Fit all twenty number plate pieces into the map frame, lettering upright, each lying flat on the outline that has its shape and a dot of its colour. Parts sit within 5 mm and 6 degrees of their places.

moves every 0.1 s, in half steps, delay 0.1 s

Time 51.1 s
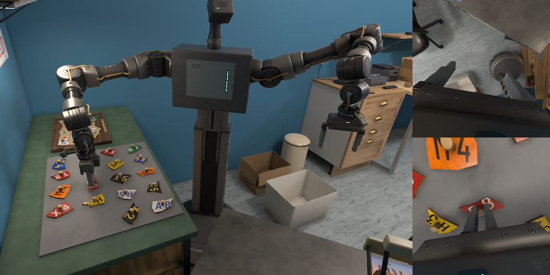C527 R387673472500600500471500596015e362578521 L626615465500600500401500515110e652525517

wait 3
R500486500
R501472501
R497456506
R493448513e490462510
R486452526500502500500e483458526
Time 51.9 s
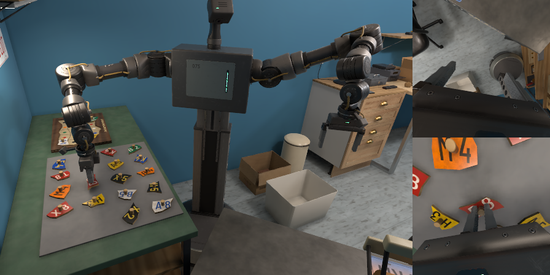C527 R387666473500600500471500596015e360574523 L626615465500600500401500515110e652525517

R479464541501504499500e478468543
R465478567501506499500e468488564
R456488585500506500500e463492587
R445496602500508500500
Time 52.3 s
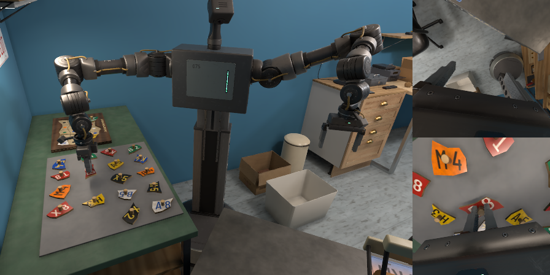C527 R382660483500600500474500597015e355569536 L626615465500600500401500515110e652525517

R439500614500508500500
R436498622501508499500
R435500627503508500500
R433500625501510501500
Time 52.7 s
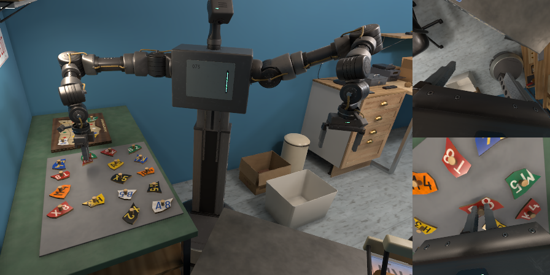C527 R371659503500600500479500598015e350569555 L626615465500600500401500515110e652525517

R435500624500510500500
R435500624500508500500
R435500627500508500500
R436500622500510500500e530476618 Le501500499
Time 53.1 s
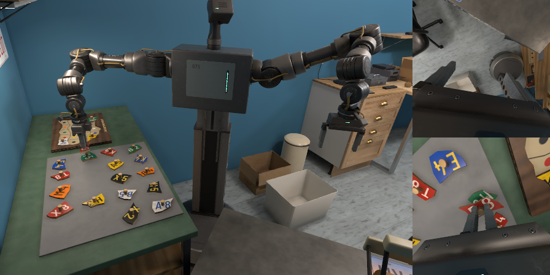C527 R356660532500600500486500599015e352570591 L626615465500600500401500515110e652525517

R439500617500510500500
R442502608501508501500
R450504594501506501500
R458512577501506501500
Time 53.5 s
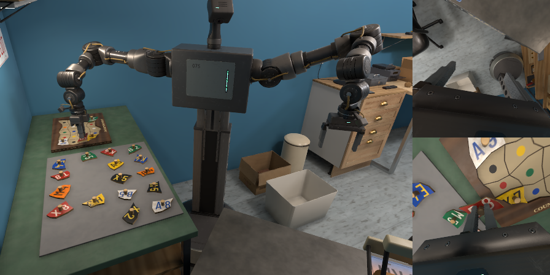C527 R346660552500600500491500600015e357565606 L626615466500600500401500515110e652525517

R470522557
R481530534
R489532520499502501500
R496526507
